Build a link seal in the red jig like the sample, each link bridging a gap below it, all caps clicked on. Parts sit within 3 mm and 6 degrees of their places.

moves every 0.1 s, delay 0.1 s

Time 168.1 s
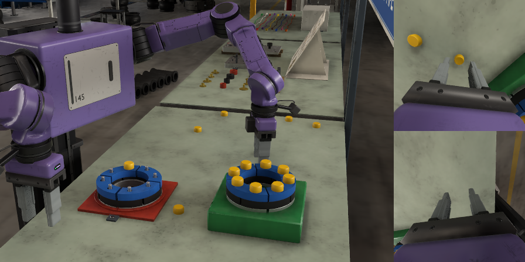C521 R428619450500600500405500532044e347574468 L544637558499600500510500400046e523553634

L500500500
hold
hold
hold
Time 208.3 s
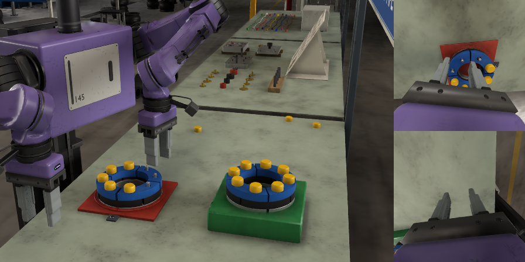C521 R428619451500600500405500532044e347574468 L480621526500600499450499413046e510541600

L544500557
L544500558
L544500558
L544501558
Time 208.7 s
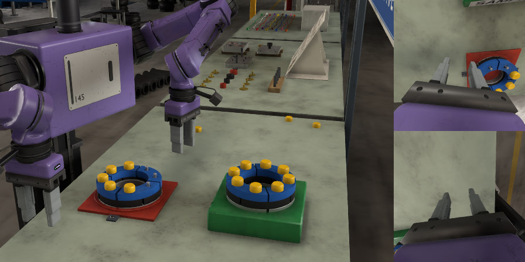C521 R428619450500600500405500532044e347574468 L494621544500600499450499413046e517540621

L544500557
L544501557
L544500557
L544501557
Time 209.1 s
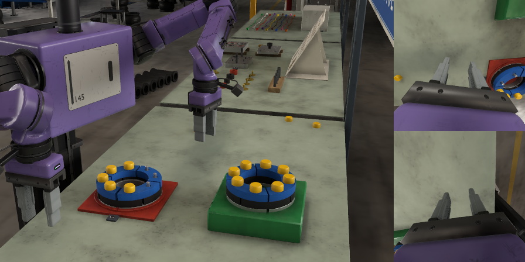C521 R428619450500600500405500532044e347574468 L508621563499600499450499413046e518542643

L544500557
L544500557
L544500557
L544501557
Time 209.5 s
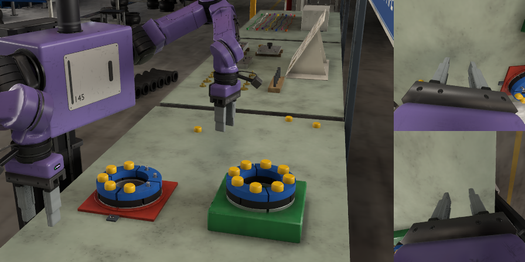C521 R428619451500600500405500532044e347574468 L524621584499600499450499413046e512549668

L545501558
L545501558
L545500558
L544500557
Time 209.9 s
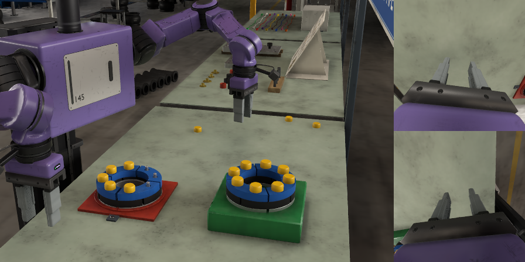C521 R428619451500600500405500532044e347574468 L538621603499600499450499413046e505559682

L545500557
L544501558
L545501558
L544502559
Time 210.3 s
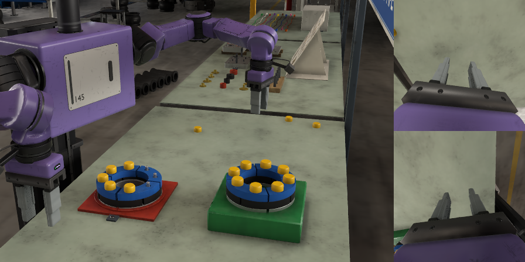C521 R428619451500600500405500532044e347574468 L551621619499600499450499413046e501567687

L544503558
L544506558
L544510557
L542518556
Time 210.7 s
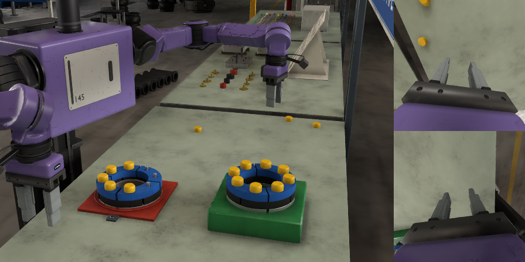C521 R428619451500600500405500532044e347574468 L566622640499600499450499413046e499573689

L540524553
L532531543
L524534531
L514529518
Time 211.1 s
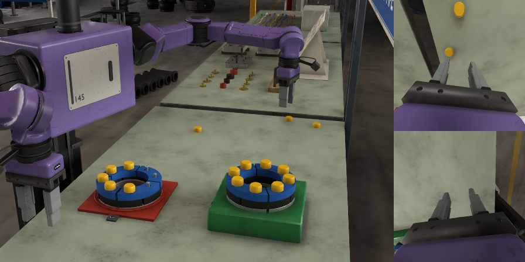C521 R428619451500600500405500532044e347574468 L577629654499600499450499413046e501569688

L508520509
L503510504
hold
hold
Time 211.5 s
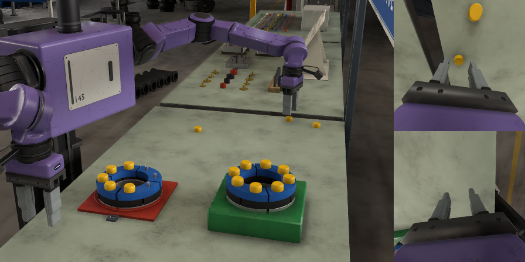C521 R428619451500600500405500532044e347574468 L581637659499600500450499413046e503567685

hold
hold
L500505500
L500509500500499499500
L500513501
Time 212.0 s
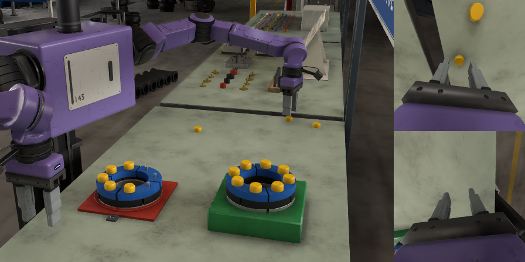C521 R428619451500600500405500532044e347574468 L581638659500600500450500413046e503567685

L500514500
L500513500
L500510500
hold
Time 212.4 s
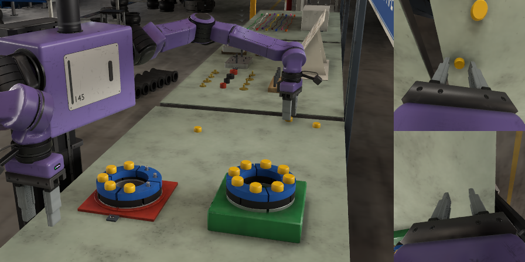C521 R428619451500600500405500532044e347574468 L581642659500600500451500413046e503567685

hold
hold
L500500500500500500460
L500500500500500500460
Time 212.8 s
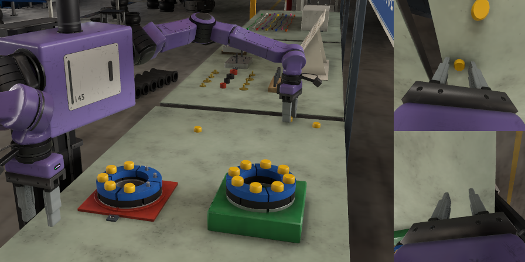C521 R428619451500600500405500532044e347574468 L581643659500600500451500413040e503567685

L500500500500500500475
hold
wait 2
L500491500
L499480498
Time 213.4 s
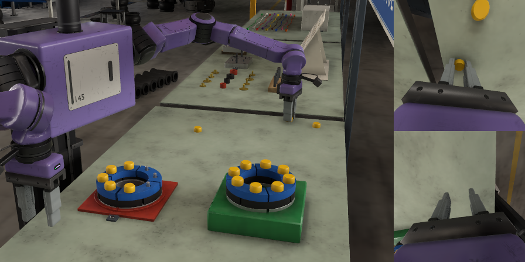C521 R428619451500600500405500532044e347574468 L581643659500600500451500413025e503567685

L494464492
L487454483500500501500
L476453470
L468459458
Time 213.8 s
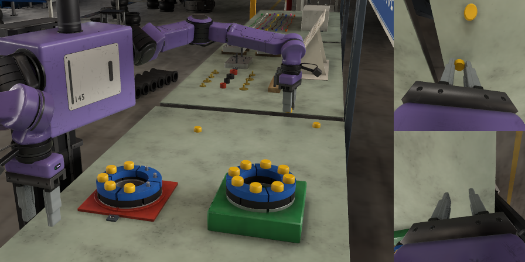C521 R428619451500600500405500532044e347574468 L578630654500600500451500413025e501570688

L461470449
L458479444
L455487441
L455492440
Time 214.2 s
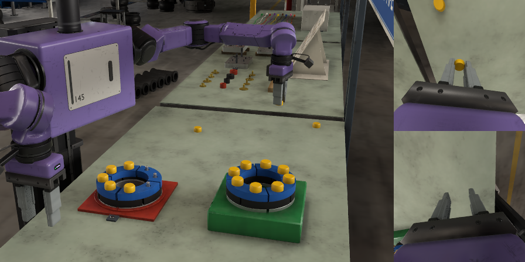C521 R428619451500600500405500532044e347574468 L565622637500600500451500413025e499572689

L454496440e508484493
L454499440e511480489
L454501439
L454501438
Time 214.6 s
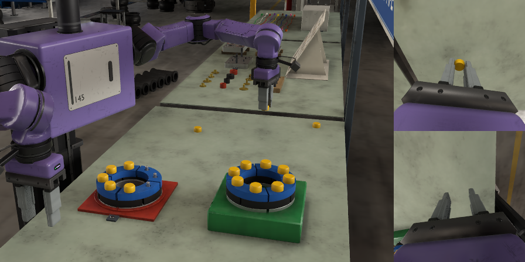C521 R428619451500600500405500532044e347574468 L551620617500600501451501413025e502565686

L454501438
L454501439
L453501439
L453501439
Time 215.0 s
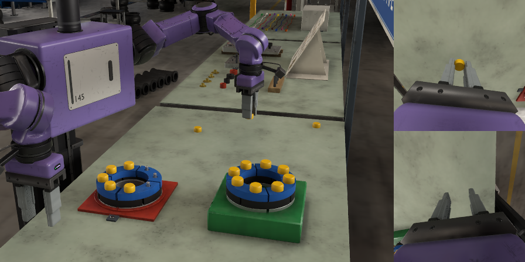C521 R428619451500600500405500532044e347574468 L536620597501600501451501413025e509555676

L453501439
L454501439
L454501438
L453501438
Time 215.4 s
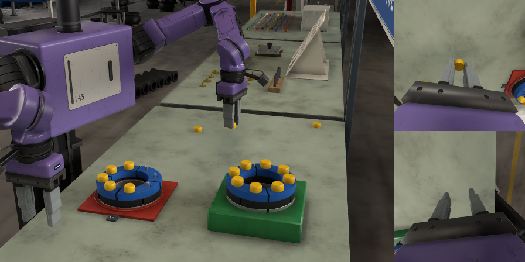C521 R428619451500600500405500532044e347574468 L522620578501600501451501413025e516546659

L453501438
L453501439
L453501439
L453501439
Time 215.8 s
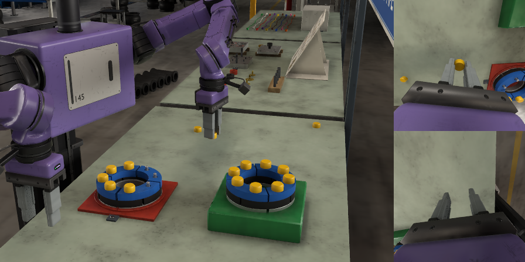C521 R428619450500600500405500532044e347574468 L508620558501600501451501413025e519542637

L453501439
L453501438
L453502438
L452502438
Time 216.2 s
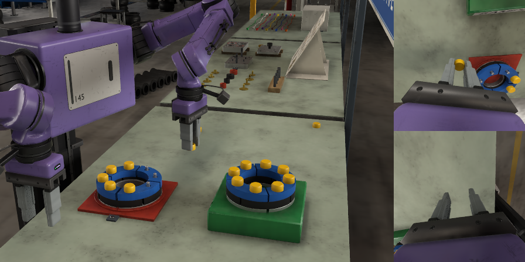C521 R428619450500600500405500532044e347574468 L495620540500600501451501413025e518541620

L453504439
L453505440
L457508446
L463510454
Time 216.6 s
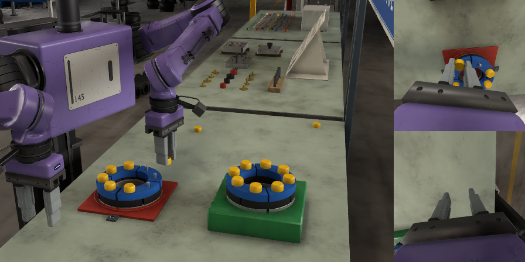C521 R428619450500600500405500532044e347574468 L481621520500600501451501413025e510543598

L475512469
L486512482
L494509493
hold
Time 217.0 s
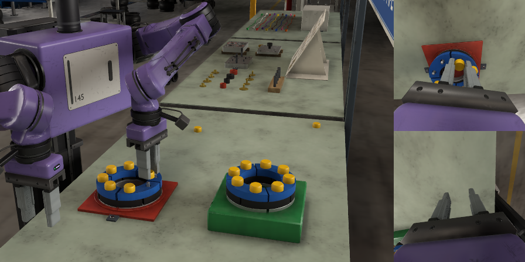C521 R428619450500600500405500532044e347574468 L473625510500600500451500413025e503548586

hold
L499500500
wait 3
L500502500
L500504500
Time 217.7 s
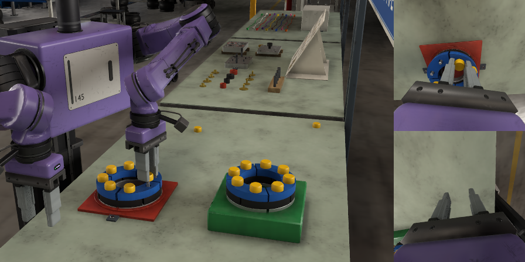C521 R428619450500600500405500532044e347574468 L472626510500600500451500413025e503549585

L500507500
L500508500
L500509500
L500509500
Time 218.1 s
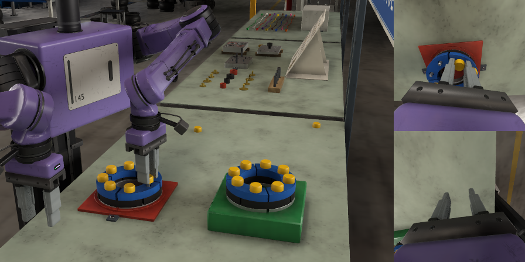C521 R428619450500600500405500532044e347574468 L472628510500600500451500413025e503550585

L500509500
L500510500
L500509500
L500511500
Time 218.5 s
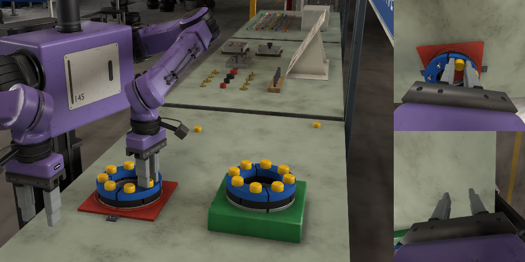C521 R428619451500600500405500532044e347574468 L472630510500600500451500413025e503551584

L500512500
hold
hold
L499507500
L499503500
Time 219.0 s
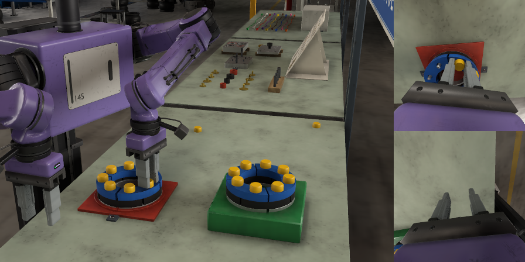C521 R428619451500600500405500532044e347574468 L472630510500600499451500413025e503551584

L499501500
L499500500500500500510
hold
hold
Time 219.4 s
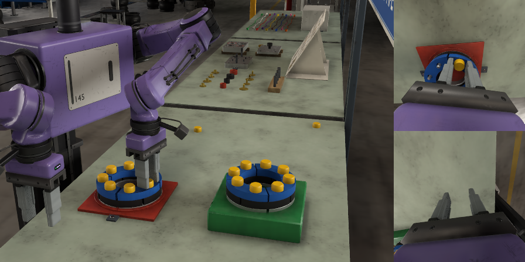C521 R428619450500600500405500532044e347574468 L472630510500600500451500413035e503551584

L500499500
hold
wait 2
L500491500501500500500
L502482502
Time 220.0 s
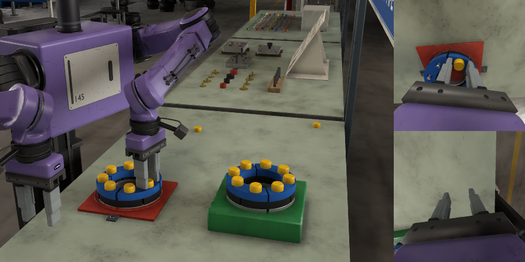C521 R428619450500600500405500532044e347574468 L472630510500600500451500413035e503551584

L508478508
L517481517500500501511
L529486530
L540490541
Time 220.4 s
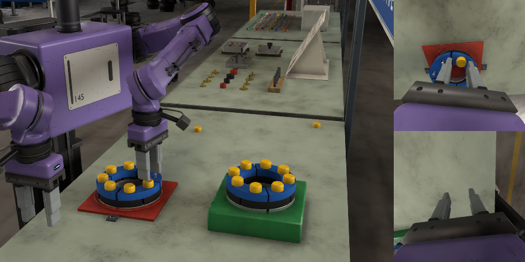C521 R428619450500600500405500532044e347574468 L475624513500600500451500413046e506547590

L547494548
L550496551
L550498552
L550499552
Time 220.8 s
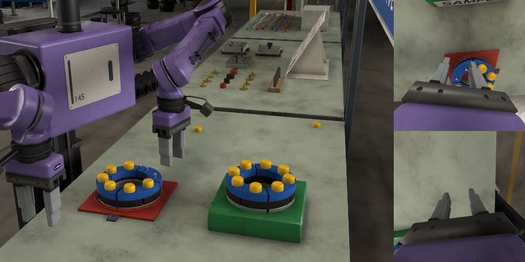C521 R428619451500600500405500532044e347574468 L490621528499600500451499413046e515544608

L550500552e513494557
L551500552501500499500e509496557
L551500552
L551500552
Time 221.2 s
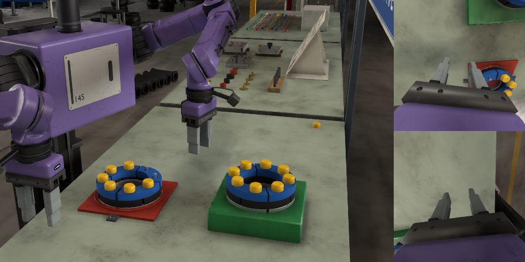C521 R428619450500600500405500532044e347574468 L504621543499600500451499413046e519543623

L551500552
L551501552
L551500552
L551501553
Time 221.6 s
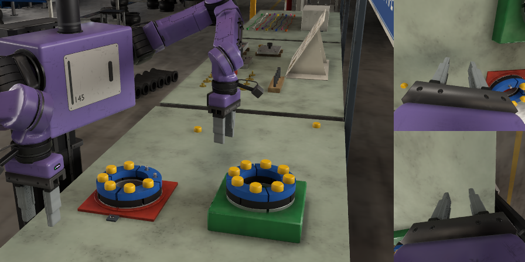C521 R428619450500600500405500532044e347574468 L521621560500600500451500413046e519544641

L552500552
L551500553
L552500552
L552500553
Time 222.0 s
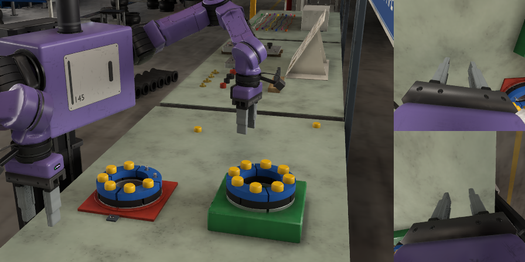C521 R428619451500600500405500532044e347574468 L539621579500600500451500413046e516548659

L552501552
L551501553
L551500552
L552500553
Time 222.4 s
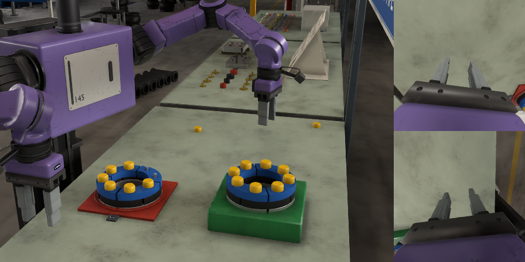C521 R428619451500600500405500532044e347574468 L554621594500600500451499413046e514551666

L552500552
L552501553
L551501552
L551503552
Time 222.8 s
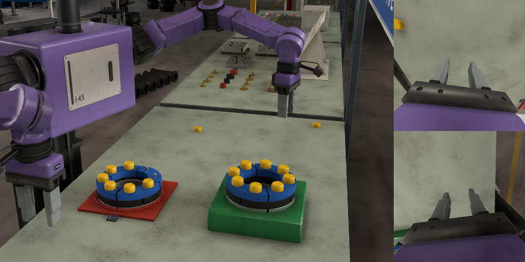C521 R428619451500600500405500532044e347574468 L572621613499600500451499413046e512554670

L551505552
L551509552
L550516550
L547523547
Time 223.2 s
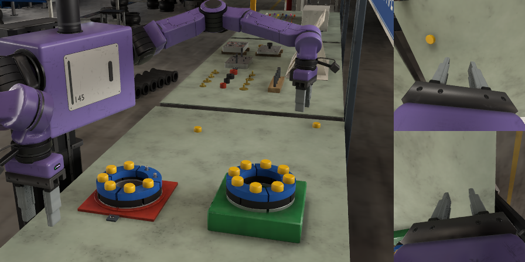C521 R428619451500600500405500532044e347574468 L589623630499600500451499413046e515556666

L538531538
L528535527
L516531516
L509522507
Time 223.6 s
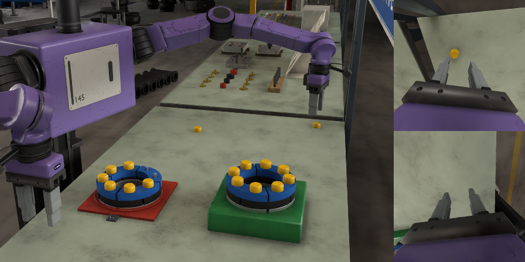C521 R429619451500600500405500532044e347574468 L600632642499600500451499413046e520561660

hold
hold
L500501500
hold
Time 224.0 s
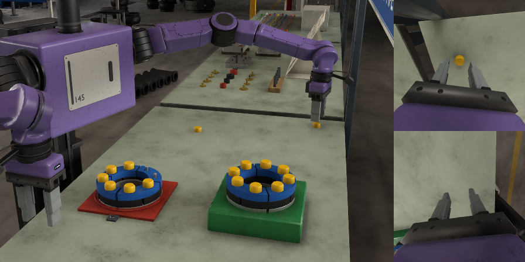C521 R428619450500600500405500532044e347574468 L602637644500600500451500413046e521564657

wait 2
L500504500
L499508500
L499513500
L500514500
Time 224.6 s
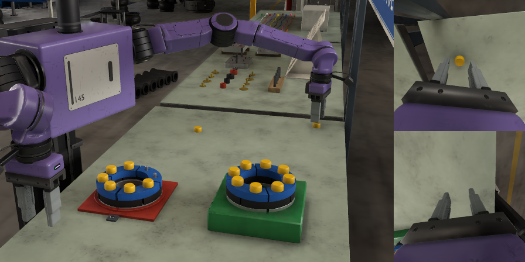C521 R428619451500600500405500532044e347574468 L602639644500600500451500413046e521565657

L500513500
L500509500
L500505500
hold
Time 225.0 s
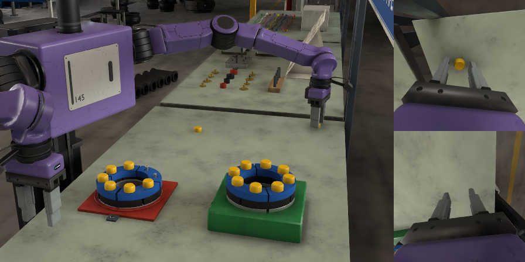C521 R428619451500600500405500532044e347574468 L602643644500600500451500413046e522567656

hold
L500500500499500500460
L500500500500500500460
L500500500500500500472
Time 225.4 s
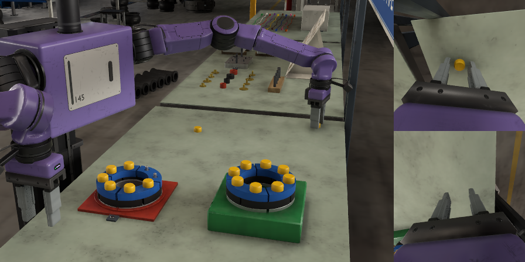C521 R428619451500600500405500532044e347574468 L602643644500600500451500413024e522567657

hold
hold
hold
L499491500
L498481499
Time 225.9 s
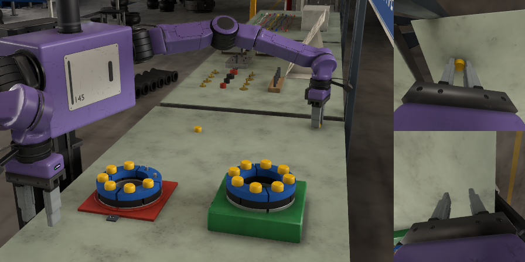C521 R428619451500600500405500532044e347574468 L602643644500600500451500413025e521567657

L493466494
L486456487
L475454476
L464458467500500501500
